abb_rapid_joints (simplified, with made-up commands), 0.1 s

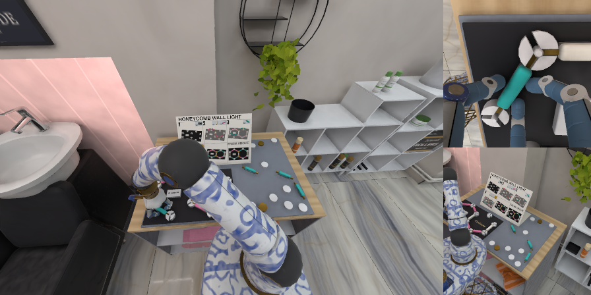R joints -56 41 3 100 1 39 87, 304 413 36, -4 3 -100, 86 -50 -5, 28, tips 0 -25 147, 17 11 145, -17 11 145. Torso joints 504. Base. Head -4 47. Camera 19 146 748, 68 -5 -73, -7 -100 0
MoveAbsJ [-55.6,40.7,3.1,100.4,1.3,38.9,87.1], v10, fine, tool0;
g_MoveTo 27.9;
Set_thumb [0.0,-25.4,146.6];
Set_index [16.9,11.2,145.0];
Set_middle [-16.7,11.3,144.7];
Set_torso [504.2];
Set_base [0.0,0.0,0.0];
Set_head [-4.1,47.2];

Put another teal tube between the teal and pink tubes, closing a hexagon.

g_MoveTo 39.4;
Set_thumb [0.0,-28.1,146.6];
Set_index [23.9,14.2,147.0];
Set_middle [-23.7,14.3,146.7];
Set_base [0.0,0.1,0.0];
Set_head [-4.2,47.1];
